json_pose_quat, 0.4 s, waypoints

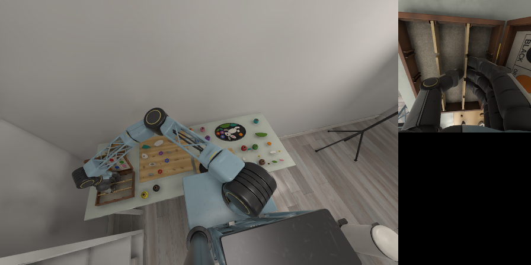R 321 719 31, 10 1 -99, 99 3 10, 2, tips 0 -13 176, 30 12 178, 0 12 178, -30 12 178. Base. Head -12 57. Camera 8 190 987, 53 -11 -84, -20 -98 0
{"arm": {"position": [0.321, 0.719, 0.031], "rotation": [0.035, 0.695, 0.717, 0.038], "gripper": 0.002, "thumb": [0.000, -0.013, 0.176], "index": [0.030, 0.012, 0.178], "middle": [0.000, 0.012, 0.178], "ring": [-0.030, 0.012, 0.178]}, "base": [0.000, 0.000, 0.000], "head": [-0.204, 0.998]}

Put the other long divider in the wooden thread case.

{"arm": {"position": [0.322, 0.719, 0.030], "gripper": 0.015, "thumb": [0.000, -0.022, 0.176], "index": [0.030, 0.018, 0.177], "middle": [0.000, 0.018, 0.178], "ring": [-0.030, 0.018, 0.177]}}
